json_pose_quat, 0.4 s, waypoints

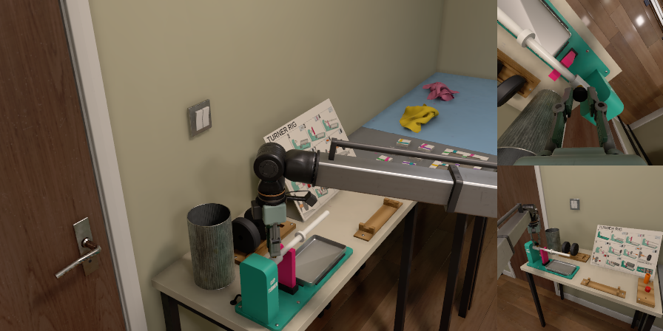R 902 466 177, 0 0 -100, -74 68 0, 25. Camera 296 1297 915, 56 -70 -45, -79 -61 -5
{"arm": {"position": [0.902, 0.466, 0.177], "rotation": [0.002, 0.402, -0.915, 0.000], "gripper": 0.025}}

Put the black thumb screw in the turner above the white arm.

{"arm": {"position": [0.903, 0.466, 0.177], "rotation": [0.002, 0.351, -0.936, 0.000], "gripper": 0.019}}
